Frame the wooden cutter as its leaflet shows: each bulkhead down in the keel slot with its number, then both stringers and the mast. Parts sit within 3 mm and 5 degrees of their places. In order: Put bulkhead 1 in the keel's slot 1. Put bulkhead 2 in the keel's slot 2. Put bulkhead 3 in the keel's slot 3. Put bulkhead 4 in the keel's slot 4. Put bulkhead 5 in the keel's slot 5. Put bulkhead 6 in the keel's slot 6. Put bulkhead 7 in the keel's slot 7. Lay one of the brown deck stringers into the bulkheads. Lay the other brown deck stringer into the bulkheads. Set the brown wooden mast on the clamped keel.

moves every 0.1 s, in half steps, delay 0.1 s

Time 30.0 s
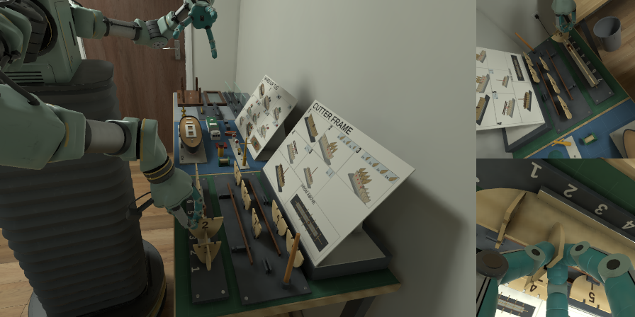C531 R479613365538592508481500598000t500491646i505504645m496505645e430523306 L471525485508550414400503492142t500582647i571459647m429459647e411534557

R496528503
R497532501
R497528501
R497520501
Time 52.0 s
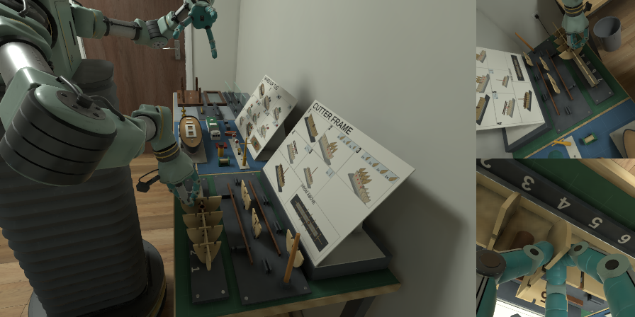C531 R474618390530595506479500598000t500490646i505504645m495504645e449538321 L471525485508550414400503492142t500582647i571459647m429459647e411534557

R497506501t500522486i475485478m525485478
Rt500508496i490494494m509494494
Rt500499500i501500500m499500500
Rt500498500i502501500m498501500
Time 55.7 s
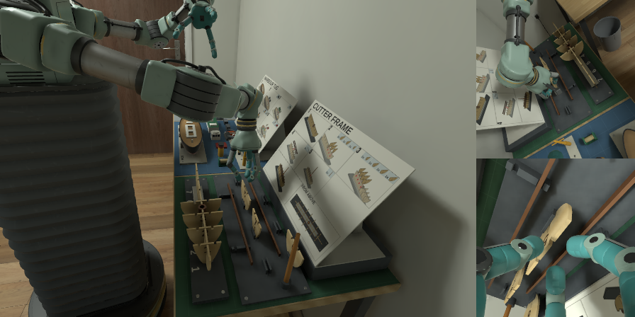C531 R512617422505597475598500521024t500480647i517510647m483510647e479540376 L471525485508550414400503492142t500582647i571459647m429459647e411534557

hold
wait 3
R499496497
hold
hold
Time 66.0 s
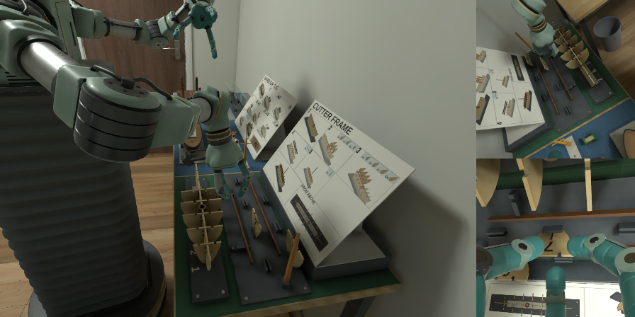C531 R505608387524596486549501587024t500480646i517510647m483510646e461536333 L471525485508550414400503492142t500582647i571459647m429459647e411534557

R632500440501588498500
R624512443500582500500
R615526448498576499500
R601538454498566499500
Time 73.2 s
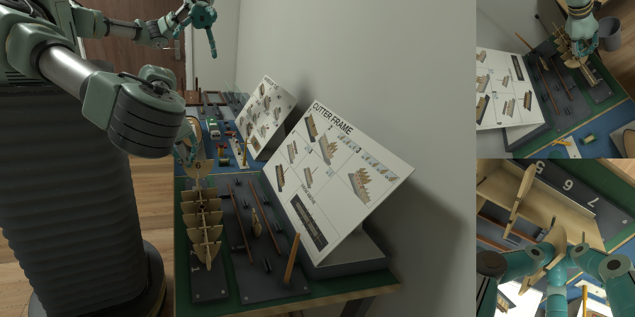C531 R469602414528596506477501597000t500491646i504505644m494505645e467541342 L471525485508550414400503492142t500582647i571459647m429459647e411534557

R496528500
R496534500
R496534498
R498530499
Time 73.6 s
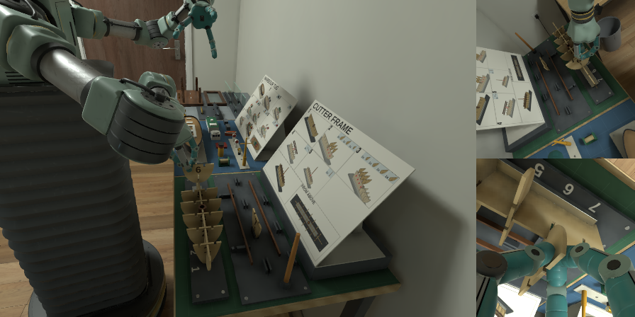C531 R469607414529596506476501597000t500491646i504505644m494505645e466543343 L471525485508550414400503492142t500582647i571459647m429459647e411534557

R498526499
R497520501
R497516501
hold
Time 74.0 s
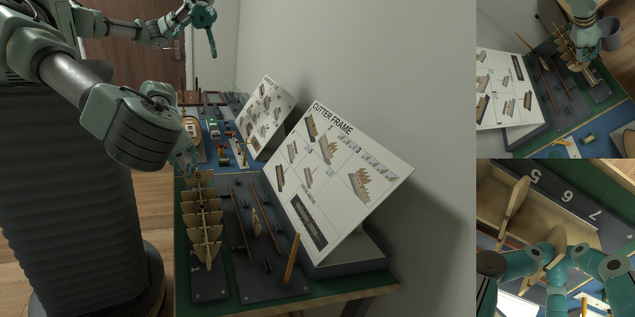C531 R469611414529596506476501597000t500491646i504505644m494505645e465546342 L471525485508550414400503492142t500582647i571459647m429459647e411534557

hold
R497500501
hold
hold
R497508501
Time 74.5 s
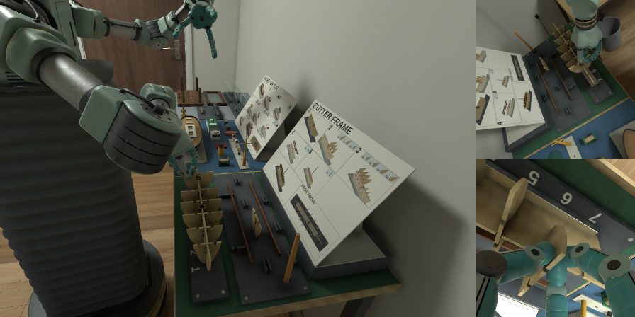C531 R469613414529596506476501597000t500491646i504505644m494505645e464547343 L471525485508550414400503492142t500582647i571459647m429459647e411534557

R497516501
R497528501
R498530499
R498528499
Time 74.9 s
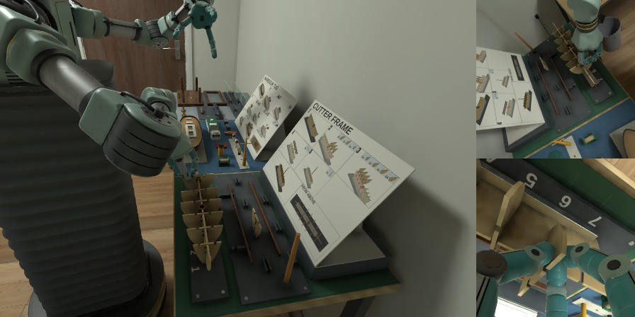C531 R469616414529596506476501597000t500491646i504505644m494505645e464549343 L471525485508550414400503492142t500582647i571459647m429459647e411534557

R498520499
R497512501
R497506501t500522486i476484479m524485480
R497502501t500508496i491494494m509495494
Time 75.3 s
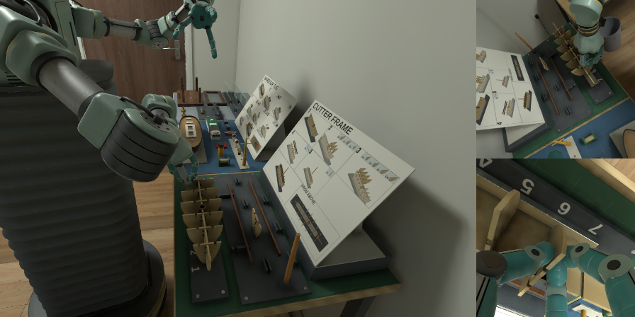C531 R469619414529596506476501597000t500491646i504505644m494505645e463551343 L471525485508550414400503492142t500582647i571459647m429459647e411534557

R497500501t500499500i501500500m499500500
Rt500498500i502501500m498501500
Rt500497500i503501500m498501500
Rt500497499i503501499m497501499
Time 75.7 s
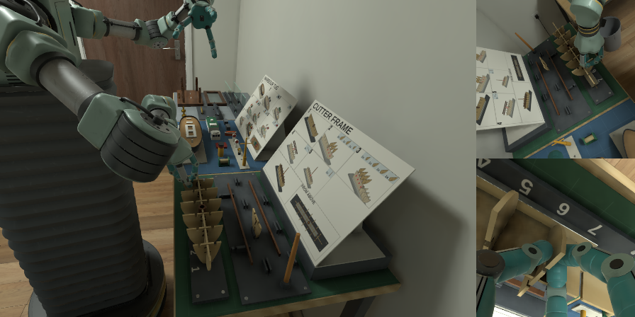C531 R469620414529596506476501597004t500488646i506506645m492506645e463552343 L471525485508550414400503492142t500582647i571459647m429459647e411534557

Ri502501500
hold
Rt500499500i504501501m498501501
Rt500499501i505501501m497501502
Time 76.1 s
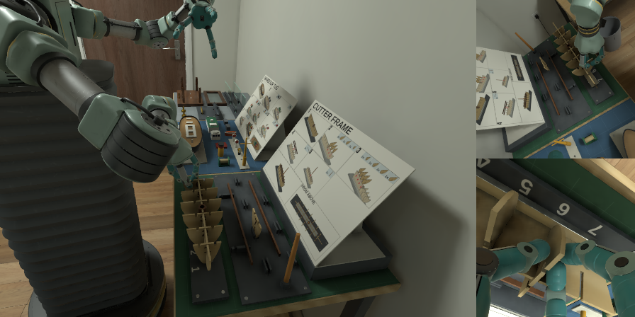C531 R469620414529596506476501597009t500486645i508507645m490507644e463552343 L471525485508550414400503492142t500582647i571459647m429459647e411534557

Rt500498501i505501501m497501502
hold
hold
R497480501
R498462499500502500500m498501500
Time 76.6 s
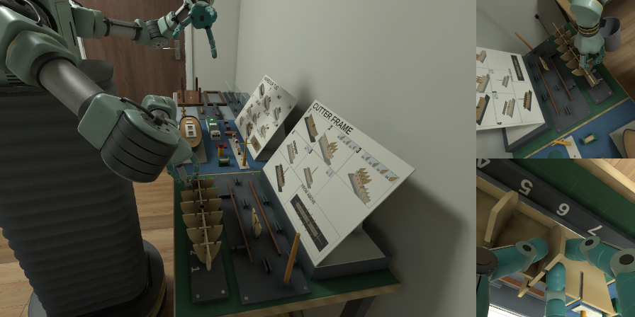C531 R469620414529596506476501597015t500484646i513508646m487508646e463552343 L471525485508550414400503492142t500582647i571459647m429459647e411534557

R506438496500508500500
R519428491500520500500t500496500i504502500m496502500
R542440480498540499500
R565460471499560497500
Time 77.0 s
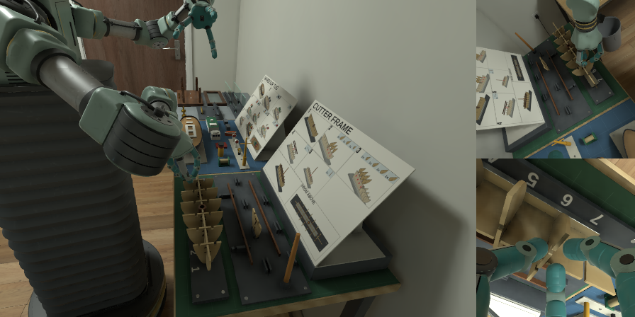C531 R470613414529596505480501598017t500483646i514508646m485509646e464547343 L471525485508550414400503492142t500582647i571459647m429459647e411534557

R582482461499576497500
R592492459499586497500
R595496456499588497500
R597496457497590496500
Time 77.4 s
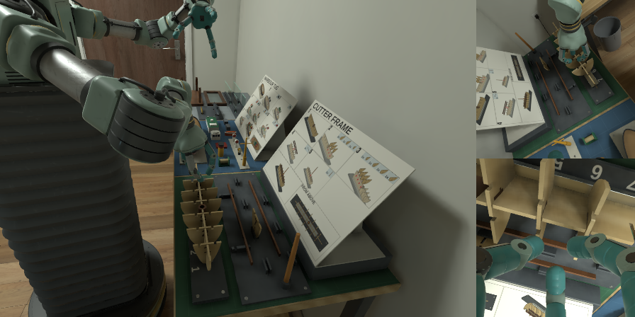C531 R481609409530595494515502599024t500480646i517510646m483510646e466542343 L471525485508550414400503492142t500582647i571459647m429459647e411534557

R595496456498588495500
R595496456498590495500
R595498456498588495500
R596500455500588496500
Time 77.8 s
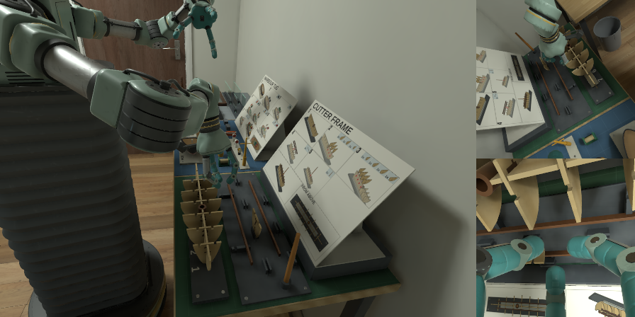C531 R496609402525595480559502581024t500480646i517510646m483510646e469539346 L471525485508550414400503492142t500582647i571459647m429459647e411534557

R595516456499588497500
R593534457500586496500
R579546464499572497500
R560546471497556496500
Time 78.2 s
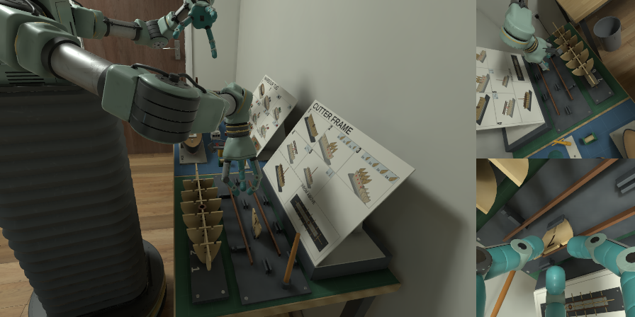C531 R511611394514594470589501545024t500480646i517510646m483510646e472538351 L471525485508550414400503492142t500582647i571459647m429459647e411534557

R535532481499534497500
hold
hold
hold
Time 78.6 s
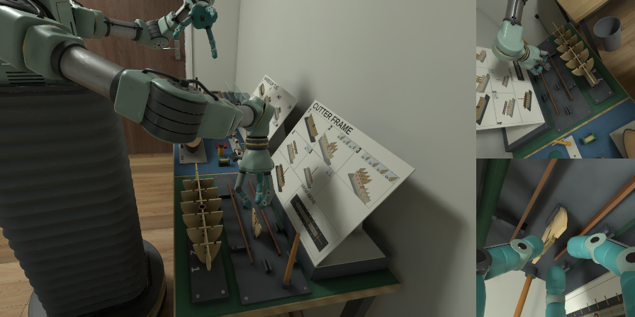C531 R519617391506594467598501521024t500480646i517510646m483510646e473541357 L471525485508550414400503492142t500582647i571459647m429459647e411534557

hold
hold
R497506501
R497514501
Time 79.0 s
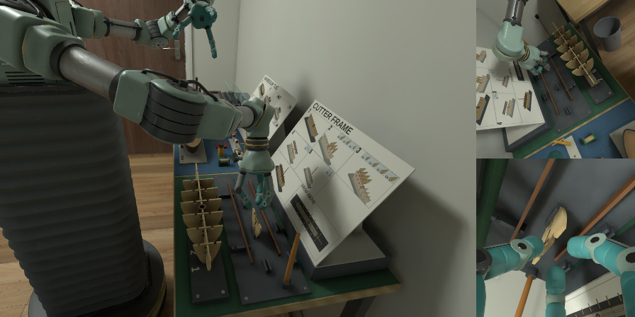C531 R519617390507594467598500521024t500480646i517510646m483510646e473541357 L471525485508550414400503492142t500582647i571459647m429459647e411534557

R497526501
R497534501
R497536501
R497534501t500504500i498498500m503498500
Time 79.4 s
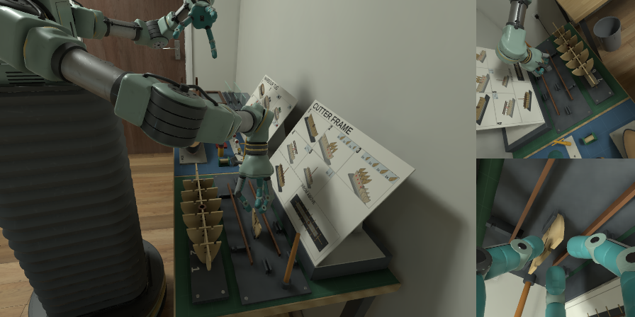C531 R519622391507594467598500521024t500480646i517510646m483510646e473543357 L471525485508550414400503492142t500582647i571459647m429459647e411534557

R496522500i497498500m504498500
Rt500504500
Rt500504500i497498500m504498500
Rt500504500i497498500m504498500
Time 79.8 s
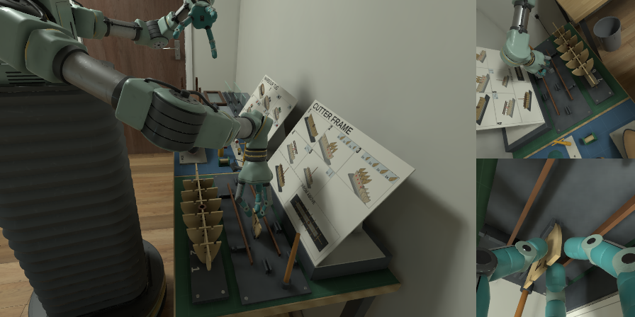C531 R519626391507594467598500521017t500484646i515508646m486508646e473546359 L471525485508550414400503492142t500582647i571459647m429459647e411534557

Rt500504500i497498500m504498500
Rt500504500i497498500m504498500
Rt500504500i496498500m504497500
Rt500499500m504497500
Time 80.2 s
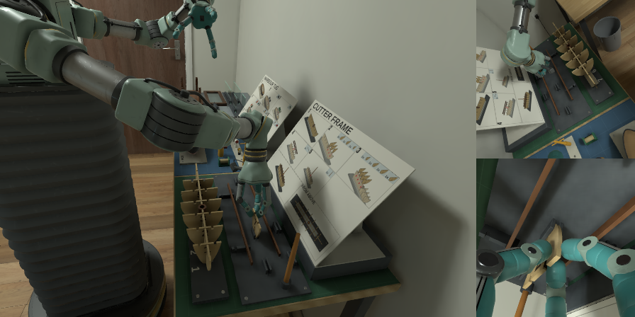C531 R519626391507594467598500521009t500488647i512507646m490506647e473546359 L471525485508550414400503492142t500582647i571459647m429459647e411534557

Rt500499500i501500500m505497500
Rt500507496i494496496m507495495
Rt500520489i480488486m519488485
Rt500529481i470482474m528482472
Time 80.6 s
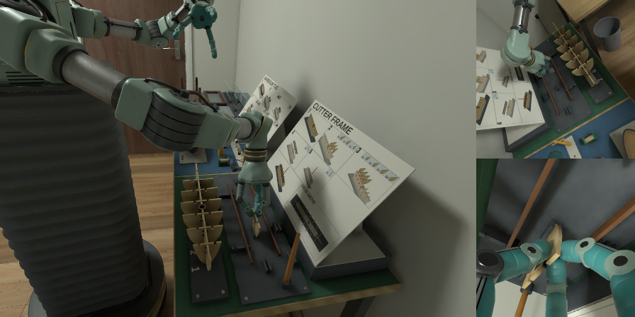C531 R519626391507594467598500521003t500488646i509505645m495504646e473546359 L471525485508550414400503492142t500582647i571459647m429459647e411534557

Rt500529480i470482472m530481469
R497494501
R497480501t500527481
R496460503498498499500
